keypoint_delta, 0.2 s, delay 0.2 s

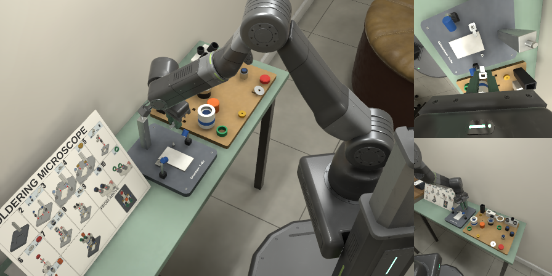R -104 1127 1000, 7 99 13, -74 -3 67, 17. Base. Camera 1236, -1 77 64, 100 1 0

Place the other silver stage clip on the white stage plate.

R486559489500497517508500494 B500500500
